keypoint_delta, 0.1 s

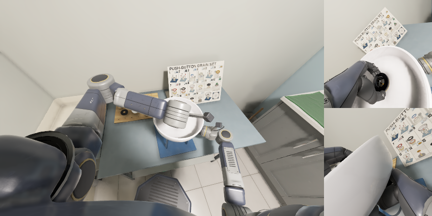R 80 526 286, -97 14 -20, -21 0 98, 13, tips 15 28 124, 17 67 125, 7 46 63, -10 43 56, -22 42 51. L 73 453 284, 1 100 0, -14 0 -99, 47, tips 15 -18 124, 24 -81 126, 5 -80 125, -10 -40 62, -21 -39 56. Base. Head 13 52. Camera 664, 0 79 62, 100 0 0

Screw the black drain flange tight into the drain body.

R500500500497499512502499487t506537483i504465484m500499501r500500500l500500500 L502501501487499517507499483t502485497i499511498m501509498r500500497l501499499 B500500500
